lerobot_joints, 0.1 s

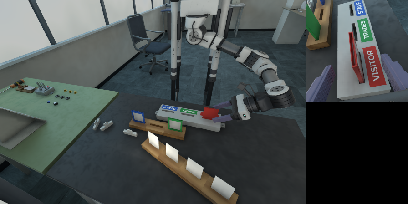R joints -77 71 84 87 53 90 85, 694 126 69, -7 -83 -56, -100 8 1, 75. Torso joints 611. Base. Camera 1205 16 523, -74 -27 -62, -27 96 -9
{"j1.pos": -77.3, "j2.pos": 71.1, "j3.pos": 84.4, "j4.pos": 86.7, "j5.pos": 53.1, "j6.pos": 90.1, "j7.pos": 84.5, "grip.pos": 68, "t1.pos": 611.4, "forward.pos": 0.0, "left.pos": 0.0, "turn_left.pos": 0.0}

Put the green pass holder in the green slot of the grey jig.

{"j1.pos": -77.3, "j2.pos": 71.8, "j3.pos": 83.7, "j4.pos": 87.2, "j5.pos": 52.5, "j6.pos": 90.3, "j7.pos": 83.7, "grip.pos": 68, "t1.pos": 611.5, "forward.pos": -0.2, "left.pos": -0.1, "turn_left.pos": 0.0}
